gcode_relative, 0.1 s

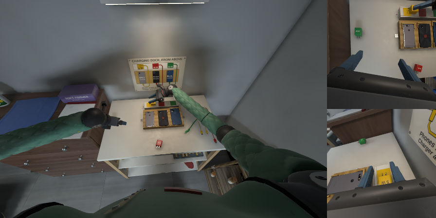R 845 34 890, 1 88 -47, 100 -1 0, 46. L 567 240 1001, 46 -12 -88, -26 -96 0, 102. Base. Head -6 50. Camera 140 -5 1611, 63 -7 -77, -10 -99 0

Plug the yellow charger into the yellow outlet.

T1 G91 G1 X-1.0 Y0.9 Z1.8 A0.0 B0.0 C0.0 S13.2
